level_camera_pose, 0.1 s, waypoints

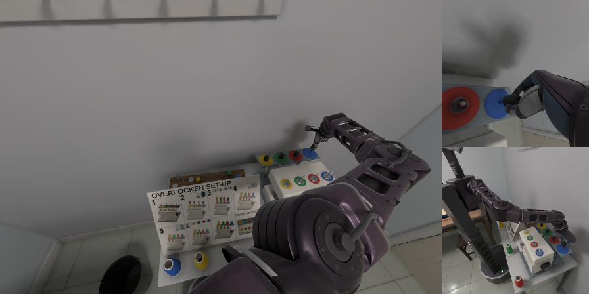R 459 517 505, 3 99 -15, 46 12 88, 10, tips 13 22 104, 13 53 106, 5 38 53, -8 35 47, -18 35 43. Base. Head -45 46. Camera 754, 0 72 69, 100 0 0
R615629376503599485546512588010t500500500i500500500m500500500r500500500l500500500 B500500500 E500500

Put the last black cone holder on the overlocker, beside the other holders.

R615633376491599492546512588000t501512497i502488496r500499501l501499501 E501500
